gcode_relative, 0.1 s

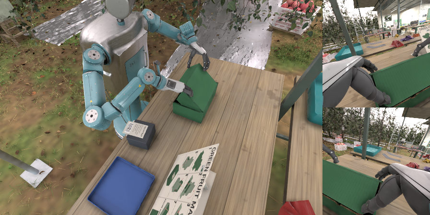R 519 -106 184, 8 53 -85, 99 1 10, 84, tips 15 -2 125, 21 96 126, 4 97 125. L 515 100 186, 9 -53 -84, -99 -1 -10, 81, tips 15 0 125, 21 -95 126, 4 -97 126. Base. Camera 763 -667 810, -35 52 -78, 87 49 -6

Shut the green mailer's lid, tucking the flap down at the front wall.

T1 G91 G1 X0.1 Y0.2 Z-2.9 A0.2 B-2.9 C0.0 S76.8
T2 G91 G1 X0.6 Y-0.3 Z-3.6 A0.1 B-2.8 C0.0 S75.1
T2 M100 (thumb) 0.1 -1.0 0.0
T2 M100 (index) 0.0 1.1 0.0
